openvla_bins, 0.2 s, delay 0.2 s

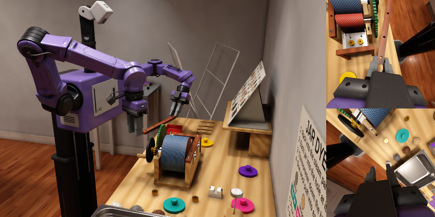R -102 82 1078, 0 95 32, 64 24 -73, 32. L 58 31 1524, -34 91 -21, -82 -18 54, 19. Base. Camera 695, 0 -95 -32

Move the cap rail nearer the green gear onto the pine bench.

128 128 128 128 128 128 86 130 163 140 127 131 128 1 128 128 128
